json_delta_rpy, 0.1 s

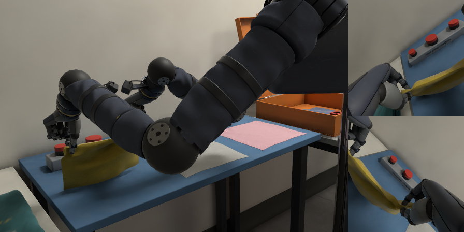R 506 -51 132, 8 -7 -99, 85 -51 11, 0, tips 14 39 123, 17 55 124, 6 45 63, -10 43 56, -22 42 51. L 631 88 131, 8 -7 -99, -78 61 -11, 0, tips 14 -38 123, 17 -52 124, 7 -45 63, -10 -43 56, -22 -41 51. Base. Camera 163 877 441, 22 -94 -26, -98 -21 -6

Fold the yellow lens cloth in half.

{"right": {"position": {"x": 2.1, "y": -2.0, "z": 5.7}, "rotation": {"roll": -0.2, "pitch": -0.2, "yaw": 0.0}}, "left": {"position": {"x": 2.1, "y": -1.7, "z": 5.8}, "rotation": {"roll": -0.4, "pitch": -0.4, "yaw": 0.0}}}
